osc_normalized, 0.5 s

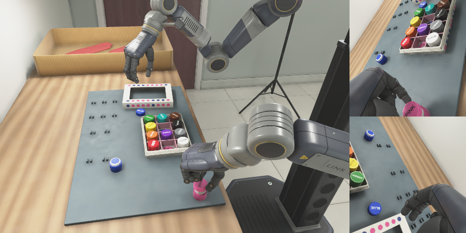R 555 -154 115, 0 0 -100, 82 58 0, 39, tips 15 20 124, 24 74 125, 6 74 125, -10 41 66, -21 39 60. L 454 264 55, -1 0 -100, -70 71 0, 14, tips 15 -28 124, 15 -69 125, 7 -44 63, -10 -42 56, -22 -42 51. Base. Camera 591 648 513, -15 -80 -57, -99 17 3

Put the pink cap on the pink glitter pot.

[0.000, 0.000, 0.000, 0.000, 0.000, 0.000, 0.19, 0.000, 0.000, 0.000, 0.000, 0.000, 0.000, 0.000, 0.000, 0.000, 0.000, 0.000, 0.000, 0.000, 0.000, 0.000, -0.002, 0.000, -0.052, 0.000, 0.000, 0.000, 0.66, -0.006, 0.082, 0.019, -0.014, -0.085, 0.017, 0.000, 0.000, 0.000, 0.001, 0.006, 0.002, 0.000, 0.000, 0.000, 0.000, 0.000, 0.000]
